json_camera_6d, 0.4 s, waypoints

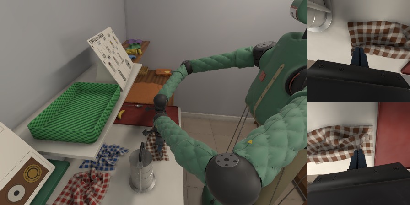R 38 164 1140, -2 84 54, -3 -54 84, 2. L 35 272 974, -1 84 55, 12 -54 83, 2. Base. Camera 827, 2 -84 -54
{"right": {"position": [0.038, 0.164, 1.140], "rotation": [-0.999, -0.001, -0.033, -0.027, -0.538, 0.842], "gripper": 0.002}, "left": {"position": [0.035, 0.272, 0.974], "rotation": [-0.992, -0.080, 0.095, 0.124, -0.540, 0.832], "gripper": 0.002}, "base": [0.000, 0.000, 0.000]}

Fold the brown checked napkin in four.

{"right": {"position": [-0.007, 0.147, 1.130], "rotation": [-1.000, -0.024, 0.003, 0.015, -0.541, 0.841], "gripper": 0.000}, "left": {"position": [-0.012, 0.254, 0.965], "rotation": [-0.997, -0.053, 0.049, 0.070, -0.544, 0.836], "gripper": 0.002}, "base": [0.000, 0.000, 0.000]}
